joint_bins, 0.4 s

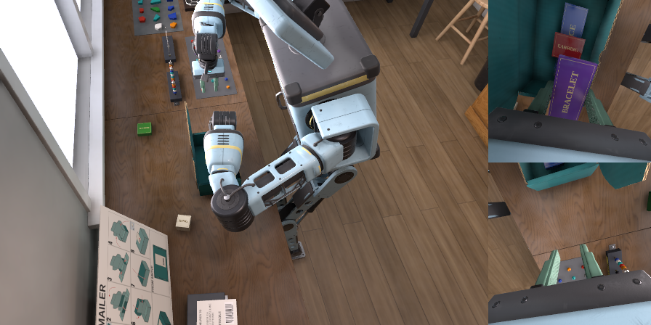R joints 106 62 -98 138 82 -84 -11, 321 -241 174, 0 0 -100, 100 -3 0, 36. L joints 95 26 -96 126 73 -87 9, 314 66 122, 0 0 -100, -100 3 0, 53. Torso joints 468. Base. Camera 433 839 1252, -13 -55 -82, -98 19 3

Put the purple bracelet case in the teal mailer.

128 128 128 128 128 128 128 84 110 91 117 82 109 137 125 109 128 128 128 128
